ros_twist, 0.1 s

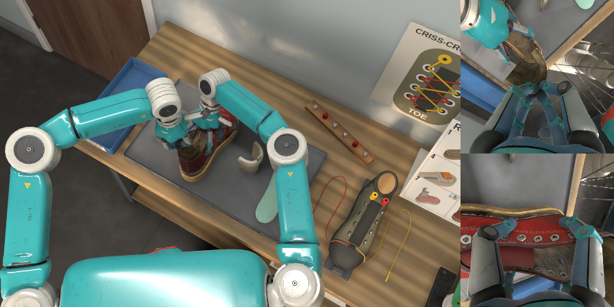R 529 -83 112, -31 21 -93, -15 95 27, 93, tips 0 -50 124, 52 0 123, 0 56 124, -62 0 125. L 450 -19 266, -1 -4 -100, -55 -83 4, 12, tips 0 14 123, 5 0 123, 0 -11 123, -6 0 122. Base. Camera -79 -115 1343, 41 -4 -91, -6 -100 1

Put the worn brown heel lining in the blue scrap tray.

right_twist: {linear: {x: 0.000, y: 0.000, z: 0.000}, angular: {x: 0.00, y: 0.00, z: 0.00}}
right_gripper: {position: 0.078}
right_thumb: {thumb_x: 0.000, thumb_y: 0.000, thumb_z: 0.000}
right_index: {index_x: 0.000, index_y: 0.000, index_z: 0.000}
right_middle: {middle_x: 0.000, middle_y: 0.000, middle_z: 0.000}
right_ring: {ring_x: 0.000, ring_y: 0.000, ring_z: 0.000}
left_twist: {linear: {x: 0.029, y: 0.054, z: 0.137}, angular: {x: 0.01, y: 0.04, z: 0.17}}
left_gripper: {position: 0.000}
left_thumb: {thumb_x: 0.000, thumb_y: 0.000, thumb_z: 0.000}
left_index: {index_x: 0.000, index_y: 0.000, index_z: 0.000}
left_middle: {middle_x: 0.000, middle_y: 0.000, middle_z: 0.000}
left_ring: {ring_x: 0.000, ring_y: 0.000, ring_z: 0.000}
cmd_vel: {linear: {x: 0.000, y: 0.000}, angular: {z: 0.00}}
